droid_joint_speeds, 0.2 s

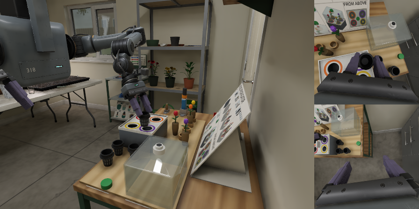R joints 35 94 -12 141 -75 7 -43, 383 -334 286, 44 21 -87, 16 -98 -15, 94. L joints 101 27 -105 109 -59 -24 -34, 552 38 185, 54 -21 -82, -38 -93 -1, 43. Torso joints 550. Base. Camera 850 -554 436, -36 88 -32, 93 38 0

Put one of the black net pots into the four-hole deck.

[0.00, -0.01, 0.00, 0.00, -0.01, 0.00, 0.00, 0.00, -0.03, 0.22, -0.03, 0.10, 0.02, -0.07, -0.01, 0.63, 0.000, 0.000, 0.000, 0.00]
